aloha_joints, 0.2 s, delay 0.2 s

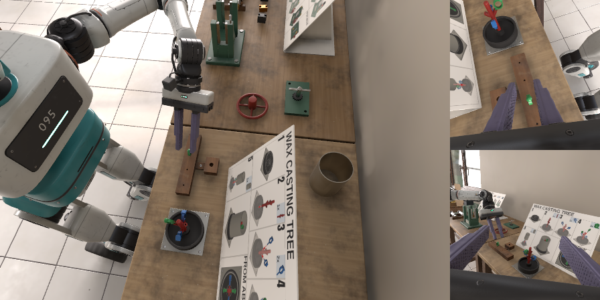R joints -10 30 80 137 -44 94 -17, 246 -292 295, 59 80 -7, 80 -59 -7, 128. L joints 81 67 -78 125 -73 63 -37, 381 125 92, 5 -60 -80, -100 -1 -6, 32. Torso joints 249. Base. Camera 629 -199 794, -17 43 -88, 95 30 -4
[1.406, 1.169, -1.359, 2.173, -1.269, 1.092, -0.651, 0.25, -0.177, 0.527, 1.404, 2.384, -0.774, 1.646, -0.300, 1.00, 0.249, 0.000, 0.000, 0.000]

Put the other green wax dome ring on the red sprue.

[1.313, 1.286, -1.381, 2.204, -1.272, 0.964, -0.629, 0.25, -0.177, 0.527, 1.404, 2.384, -0.775, 1.646, -0.300, 1.00, 0.249, 0.000, 0.000, 0.000]
